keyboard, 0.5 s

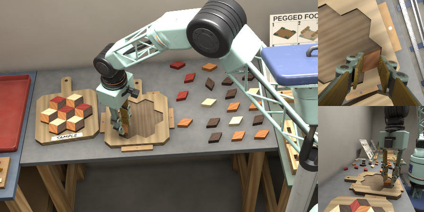R -228 1415 1130, 0 100 0, -47 0 -88, 33. Base. Camera 2285, -5 76 65, 100 6 0

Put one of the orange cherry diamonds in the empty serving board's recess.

> a3 f18 s4 z13
